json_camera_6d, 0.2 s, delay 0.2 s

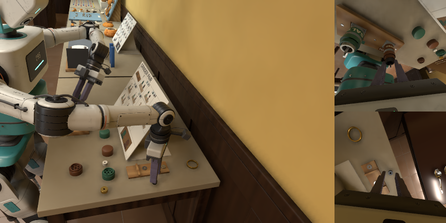R -43 228 884, -11 85 51, -22 48 -85, 35. L -400 -32 1078, -41 91 -3, 83 36 -42, 30. Base. Camera 693, 11 -85 -51
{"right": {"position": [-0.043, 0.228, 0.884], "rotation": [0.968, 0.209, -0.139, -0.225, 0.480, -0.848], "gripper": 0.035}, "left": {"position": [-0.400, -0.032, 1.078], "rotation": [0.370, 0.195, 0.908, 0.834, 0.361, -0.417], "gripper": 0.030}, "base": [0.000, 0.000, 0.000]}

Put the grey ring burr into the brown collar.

{"right": {"position": [-0.044, 0.243, 0.892], "rotation": [0.968, 0.209, -0.139, -0.225, 0.480, -0.848], "gripper": 0.035}, "left": {"position": [-0.400, -0.032, 1.078], "rotation": [0.370, 0.196, 0.908, 0.834, 0.361, -0.417], "gripper": 0.025}, "base": [0.000, 0.000, 0.000]}
